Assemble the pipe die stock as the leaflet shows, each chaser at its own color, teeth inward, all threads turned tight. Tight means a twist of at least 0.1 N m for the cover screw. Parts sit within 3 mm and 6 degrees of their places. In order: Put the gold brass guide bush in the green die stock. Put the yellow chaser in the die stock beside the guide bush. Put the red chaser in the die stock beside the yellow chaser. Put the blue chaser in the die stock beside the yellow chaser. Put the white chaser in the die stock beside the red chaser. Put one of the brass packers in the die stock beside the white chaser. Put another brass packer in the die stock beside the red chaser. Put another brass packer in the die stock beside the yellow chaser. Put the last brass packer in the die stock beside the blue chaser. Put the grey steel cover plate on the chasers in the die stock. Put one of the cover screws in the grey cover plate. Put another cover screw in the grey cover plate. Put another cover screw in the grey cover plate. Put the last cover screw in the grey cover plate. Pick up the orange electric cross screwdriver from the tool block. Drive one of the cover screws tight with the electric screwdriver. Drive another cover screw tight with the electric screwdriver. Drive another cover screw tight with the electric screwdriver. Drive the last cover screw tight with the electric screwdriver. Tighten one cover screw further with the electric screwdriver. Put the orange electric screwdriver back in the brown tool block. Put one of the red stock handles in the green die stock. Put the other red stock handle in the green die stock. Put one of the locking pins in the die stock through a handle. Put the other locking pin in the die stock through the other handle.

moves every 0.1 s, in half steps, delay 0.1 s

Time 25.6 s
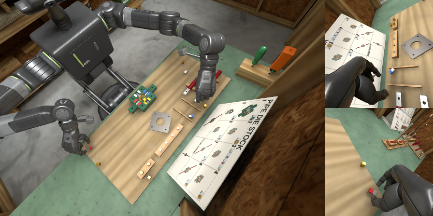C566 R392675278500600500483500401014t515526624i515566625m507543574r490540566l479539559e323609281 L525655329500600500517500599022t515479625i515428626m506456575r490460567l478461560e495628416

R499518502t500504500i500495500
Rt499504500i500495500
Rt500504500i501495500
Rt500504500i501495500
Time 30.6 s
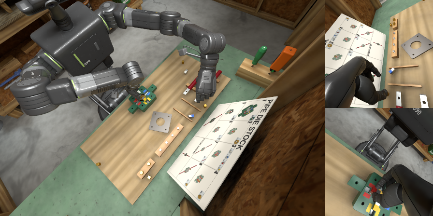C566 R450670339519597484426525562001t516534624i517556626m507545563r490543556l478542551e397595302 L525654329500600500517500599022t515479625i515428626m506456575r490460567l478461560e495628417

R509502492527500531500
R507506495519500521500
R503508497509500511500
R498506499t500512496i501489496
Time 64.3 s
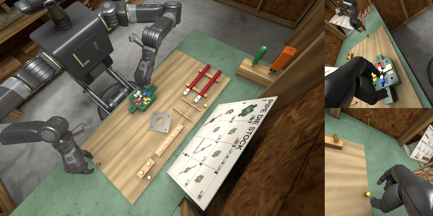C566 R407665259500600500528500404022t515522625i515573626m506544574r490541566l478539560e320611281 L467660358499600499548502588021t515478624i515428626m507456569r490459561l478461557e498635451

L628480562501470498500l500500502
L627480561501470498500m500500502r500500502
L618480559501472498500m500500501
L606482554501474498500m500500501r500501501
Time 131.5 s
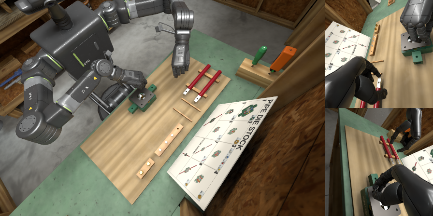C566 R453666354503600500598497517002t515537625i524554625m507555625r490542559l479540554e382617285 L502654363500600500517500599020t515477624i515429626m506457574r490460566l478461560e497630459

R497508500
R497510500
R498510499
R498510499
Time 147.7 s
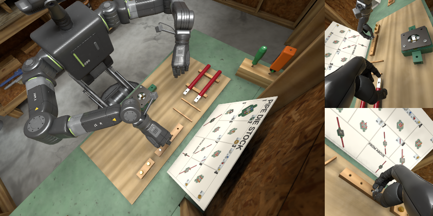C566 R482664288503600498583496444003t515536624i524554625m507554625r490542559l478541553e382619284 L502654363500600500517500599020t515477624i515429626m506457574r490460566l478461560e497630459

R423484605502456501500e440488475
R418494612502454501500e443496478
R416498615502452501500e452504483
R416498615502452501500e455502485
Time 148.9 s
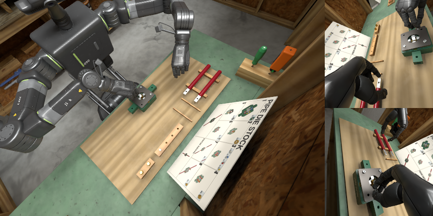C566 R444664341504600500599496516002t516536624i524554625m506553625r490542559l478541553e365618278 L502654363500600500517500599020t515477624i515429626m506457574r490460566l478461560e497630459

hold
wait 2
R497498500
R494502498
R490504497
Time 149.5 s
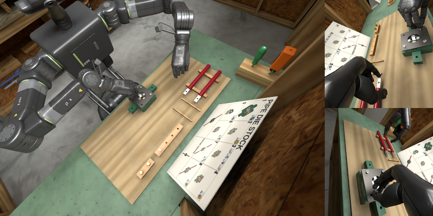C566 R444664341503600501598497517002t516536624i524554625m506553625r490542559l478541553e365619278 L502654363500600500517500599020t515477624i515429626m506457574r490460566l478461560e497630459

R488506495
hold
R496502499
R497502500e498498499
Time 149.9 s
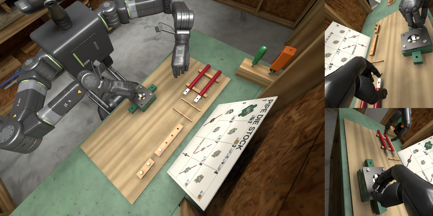C566 R442665341503600501598497517002t516536624i524554625m506553625r490542559l478541553e363619278 L502654363500600500517500599020t515477624i515429626m506457574r490460566l478461560e497630459

R497502500e498498499
R498502499t499505499m500498499e498500499
R499502502
R499504502
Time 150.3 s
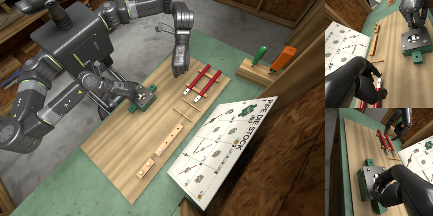C566 R443666341503600501598497517002t515536624i524554625m506553625r490542559l478541553e363619278 L502654363500600500517500599020t515477624i515429626m506457574r490460566l478461560e498630459

R499506502
R497510500
R497512500
R497510500
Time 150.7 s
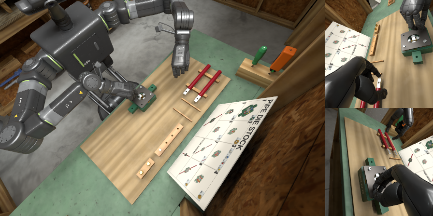C566 R442668341503600501598497517002t515536624i524554625m506553625r490542559l478541553e363621278 L502654363500600500517500599020t515477624i515429626m506457574r490460566l478461560e498630459

R499504502
R497498500
hold
hold
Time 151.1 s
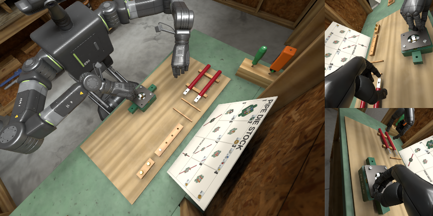C566 R442668341503600501598497517002t515537624i524554625m506553625r490542559l478541553e363621277 L502654363500600500517500599020t515477624i515429626m506457574r490460566l478461560e498630459

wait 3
R499500502
R500502503
hold
hold
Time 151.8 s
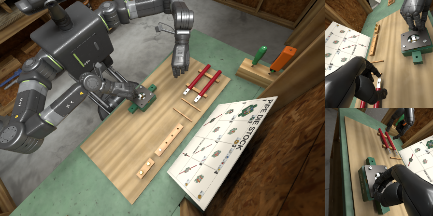C566 R443668341503600501598497517002t515536624i524554625m506553625r490542559l478541553e364621278 L502654363500600500517500599020t515477624i515429626m506457574r490460566l478461560e498630459

hold
R497500500t500502499i500499500m500498499
R497498500t499500500i500499500m500499500
R497496500t500499500i500501500m500501500
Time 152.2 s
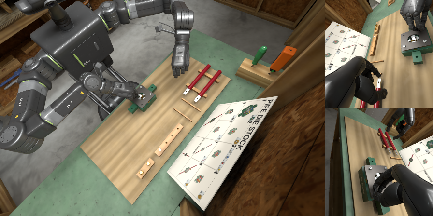C566 R443668341503600501598497517003t515536624i524555625m506554625r490542559l478541553e364621278 L502654363500600500517500599020t515477624i515429626m506457574r490460566l478461560e498630459

R497490500t500498500i500502500m500502500
R500476497500502497500t500498500i500503500m500503500
R505464488500506497500t500497500i500503500m500503500
R521462460500516500500t500497500i500504500m500505500r500500501l500500501
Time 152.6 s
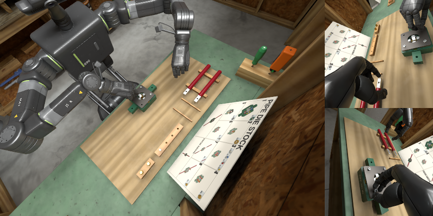C566 R443665340504600500599496516008t514534624i524557625m506557625r490542559l478541553e363619278 L502654363500600500517500599020t515477624i515429626m506457574r490460566l478461560e498630459

R538470427500528500500i500504500m500505500r500498503l500498503
R554482399500538500500l500499504
R562492384500542500500r500498503l501499504e500494500
R564498379500544500500r500500502l501499502
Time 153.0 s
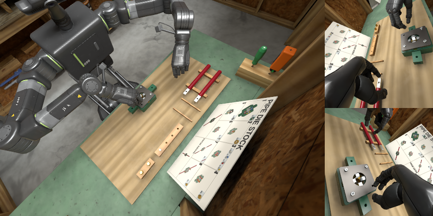C566 R452661323503600500600497494015t514532624i524561625m506562625r490539562l478539557e362618278 L502654363500600500517500599020t515477624i515429626m506457574r490460566l478461560e498630459

R565496377498544499500r500500502l501500502
R563498380498544499500r500500502
R565498377498546499500i500501500r500500502
R566500380498546499500l500500501e546498513
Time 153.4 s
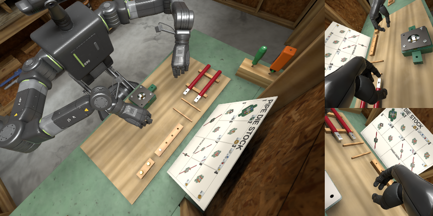C566 R465661300503600499594497465015t514531624i524561625m506562626r490539565l479539559e367619279 L502654363500600500517500599020t515477624i515429626m506457574r490460566l478461560e498630459

R563500383498544499500r500501501e550496516
R556504398498538499500
R546508413498532499500
R533516439497524500500
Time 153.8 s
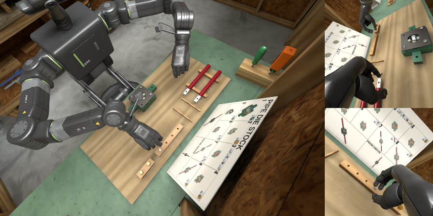C566 R477662279503600499582497442015t514531624i524562625m506562626r490540566l478539560e376619282 L502654363500600500517500599020t515477624i515429626m506457574r490460566l478461560e498630459

R518520463498518499500
R509516484
R501506493498504499500
hold
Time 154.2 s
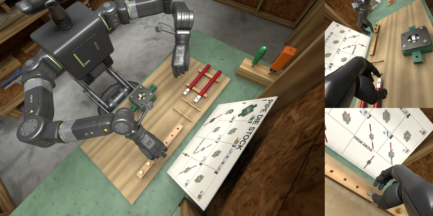C566 R479665274503600498577497436015t514531624i524562625m506562626r490540566l478539560e380620283 L502654363500600500517500599020t515477624i515429626m506457574r490460566l478461560e498630459

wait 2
R499498502
hold
R499498502
hold
R499498502
hold
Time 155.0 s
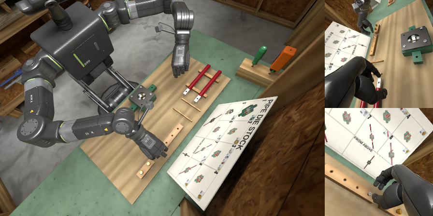C566 R480665274503600498577496436015t514531624i524562625m506562626r490540566l478539560e380620283 L502654363500600500517500599020t515477624i515429626m506457574r490460566l478461560e498630459

hold
R496520502
R496542502
R494554500e501522498
R497544500
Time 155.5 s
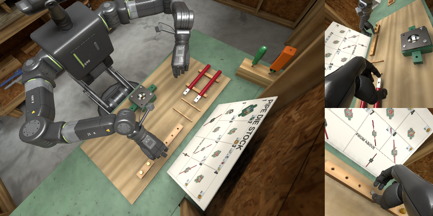C566 R479672275503600498577496436015t514531624i524562625m506562626r490540566l478539560e380623283 L502654363500600500517500599020t515477624i515429626m506457574r490460566l478461560e498630459

R497524500
hold
R497500500
Rm501500500
hold
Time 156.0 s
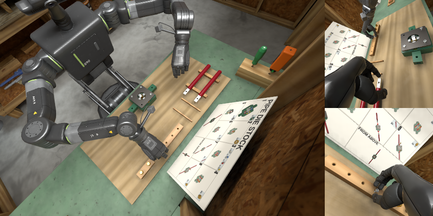C566 R479675274503600497577496436015t514531624i524562625m506561625r490540566l478539560e380624283 L502654363500600500517500599020t515477624i515429626m506457574r490460566l478461560e498630459

Rt501505500i500496500m500495500
hold
Rt500505500m500495500
Rt500500499i499496500m500495500
Ri499496500m500495500
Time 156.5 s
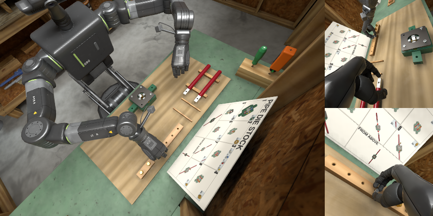C566 R479675275503600497577496436007t515535625i524558625m506556625r490540566l478539560e380624283 L502654363500600500517500599020t515477624i515429626m506457574r490460566l478461560e498630459

Ri500496500m500495500
Rt500499500i500495500m500501500
hold
Rt500502500i499500500m500498500
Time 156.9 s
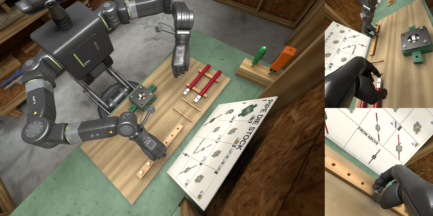C566 R479675274503600497577496436006t515533624i524554626m506555625r490540566l478539560e380624283 L502654363500600500517500599020t515477624i515429626m506457574r490460566l478461560e498630459

Rt501505499i499499499m500496499r500500498l501500498
Rr500500497
Rt500505499i500497499m500496499l501500497
Rr500500497
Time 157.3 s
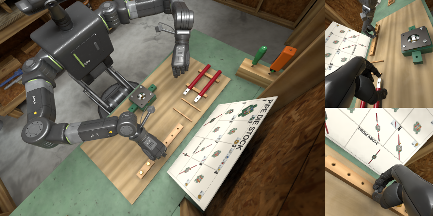C566 R479675274503600497577496436004t515534624i523554625m506553625r490540563l479539558e380624283 L502654363500600500517500599020t515477624i515429626m506457574r490460566l478461560e498630459

Rr500500497l500500498
Ri499498499l500500498
R497498500r500501498l500501498
R497478500
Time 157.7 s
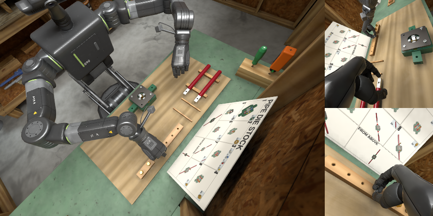C566 R479675274503600497577496436003t515534624i523553625m507552625r490540560l479540555e380624283 L502654363500600500517500599020t515477624i515429626m506457574r490460566l478461560e498630459

R496456505500498500500
R488434527500486500500r500501499l500500499
R476432556500470500500
R462448591501456498500e459478486
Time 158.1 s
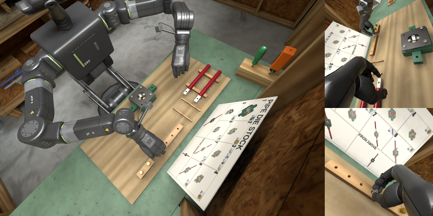C566 R478665279503600498582496443003t515534624i523553625m507552626r490541559l478540554e377620282 L502654363500600500517500599020t515477624i515429626m506457574r490460566l478461560e498630459

R452474614500448500500e459488486
R448490629502444501500e459498486
R448498632502442501500e469502490
R449500630502444501500i500499500
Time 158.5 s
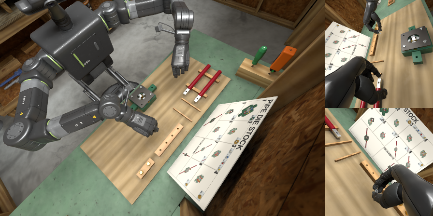C566 R468662302504600499597496475003t515534624i523553625m507552626r490541559l478540554e369619279 L502654363500600500517500599020t515477624i515429626m506457574r490460566l478461560e498630459

R449500627502446501500
R454500613502452501500
R461502595503458500500
R472508570503468500500e504506501
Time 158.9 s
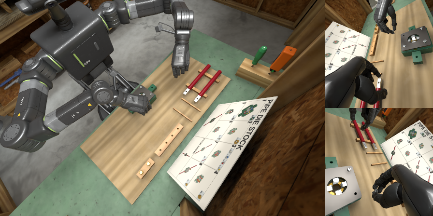C566 R460662324504600500600496507003t515535624i524554625m507552626r490541559l478540554e368620279 L502654363500600500517500599020t515477624i515429626m506457574r490460566l478461560e498630459

R481510550503478500500t499504499e504502501
R489508525500488500500t499503499
Rr500500501l501500501
hold
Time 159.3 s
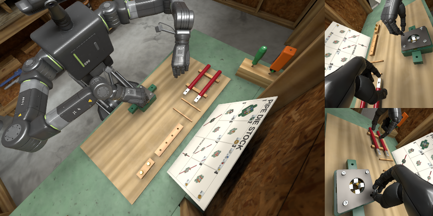C566 R458664330504600500598496518004t515534624i524554625m507552626r490541559l479540554e368620279 L502654363500600500517500599020t515477624i515429626m506457574r490460566l478461560e498630459

R497498500
hold
R496500499
R493502496
R491504498
R493504499
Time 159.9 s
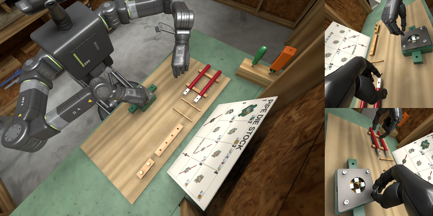C566 R457665330504600500598496518004t515534624i524553625m507552626r490541560l479540555e367620278 L502654363500600500517500599020t515477624i515429626m506457574r490460566l478461560e498630459

hold
R497502500
hold
R497502500
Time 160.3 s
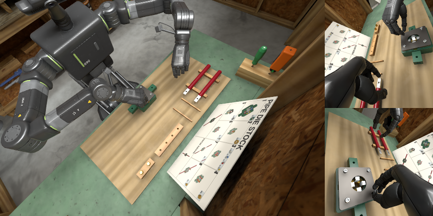C566 R456665330504600500598496518004t515534624i524553625m507552626r490541560l479540555e367621278 L502654363500600500517500599020t515477624i515429626m506457574r490460566l478461560e498630459

R498502499
R497506500
R497508500
R497510500
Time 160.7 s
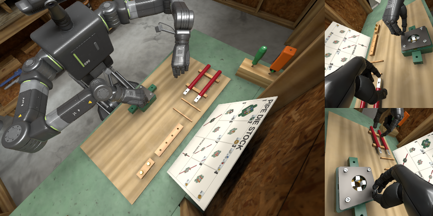C566 R456667330504600501598496518004t515534624i524553625m507552626r490541560l479540555e367622278 L502654363500600500517500599020t515477624i515429626m506457574r490460566l478461560e498630459

R498510499
R498508499
R497504500
R497498500
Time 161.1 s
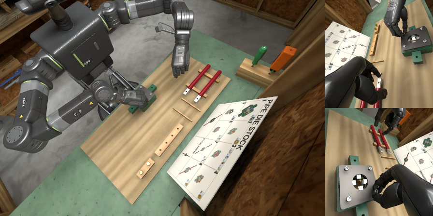C566 R456668330504600501598496518004t515534624i523553625m507552626r490541560l479540555e367623278 L502654363500600500517500599020t515477624i515429626m506457574r490460566l478461560e498630459

Rt499504499
Rm499497498
hold
hold
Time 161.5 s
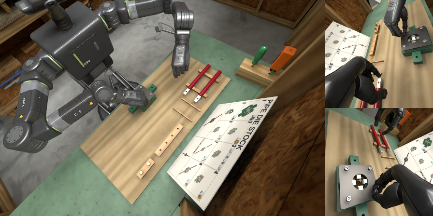C566 R456668330504600501598496518003t515534624i524553625m506552625r490541560l479540555e367623278 L502654363500600500517500599020t515477624i515429626m506457574r490460566l478461560e498630459

hold
R499496502m500499499
R499494502t500501500i500499500m500499500
R499492502t500499500i500501500m500501500
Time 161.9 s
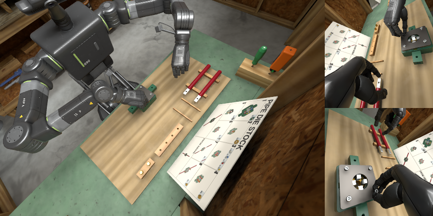C566 R456668330504600501598496518003t515534624i524553625m506552625r490541560l479540555e367622278 L502654363500600500517500599020t515477624i515429626m506457574r490460566l478461560e498630459

R497490500m500501500
R497478500t500498500i500503500m500502500
R497466500t500498500i500503500m500502500
R498458499t500496500i500504500m500504500
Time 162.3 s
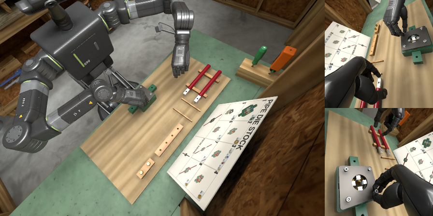C566 R456666330504600501598496518007t515532624i524555625m506554625r490541560l479540555e367621278 L502654363500600500517500599020t515477624i515429626m506457574r490460566l478461560e498630459

R497462500t500498500i500506500m500507500r500500502l500500502
R499472502t501500500m500507500
Rt500502500r500500503l500500503
hold
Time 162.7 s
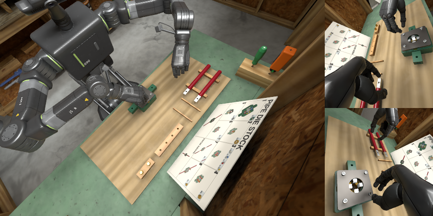C566 R456659330504600501598496518016t515530624i524561625m506561625r490541562l479540556e367619279 L502654363500600500517500599020t515477624i515429626m506457574r490460566l478461560e498630459

Rt500501500r500500502l500500502
Rr500500502
Rl500499501 B500502498
Rr500499501 B499509492
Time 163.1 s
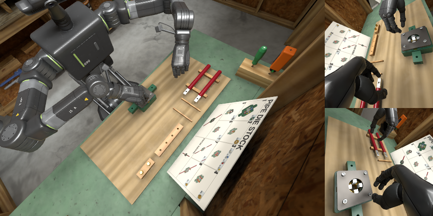C566 R456659330504600501598496517015t515532624i524562625m506562625r490541565l478540559e367619279 L502654363500600500517500599020t515477624i515429626m506457574r490460566l478461560e498630459

Rr500499501 B497520483
R500498503 B495531473
B494540465
B493549457
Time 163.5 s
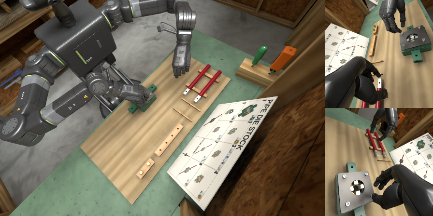C566 R456659333504600500599496511015t515532624i524562625m506562625r490540566l478539559e364619289 L504654364500600500524500597020t515477624i515429626m506457574r490460566l478461560e507630460

B493556451
B493561446
B493565443
B492567441
